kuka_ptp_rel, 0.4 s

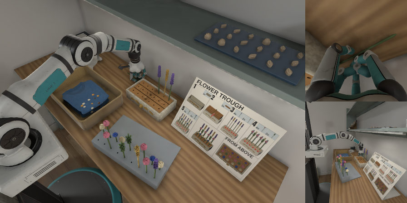R joints -17 71 50 -3 56 12, 759 196 18, 5 -4 -100, 99 11 5, 22, tips 0 -20 144, -10 3 116, 11 15 147, -11 15 146, 21 7 90. Torso joints 702. Base. Camera 181 -519 847, 46 46 -76, 72 -70 2

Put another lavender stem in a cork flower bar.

PTP_REL {A1 0.01, A2 0.48, A3 -0.43, A4 0.00, A5 -0.04, A6 -0.01}
GRIP(21.9)
SET_thumb({thumb_x 0.0, thumb_y -0.1, thumb_z -1.0})
SET_middle({middle_x -1.0, middle_y -0.6, middle_z -1.1})
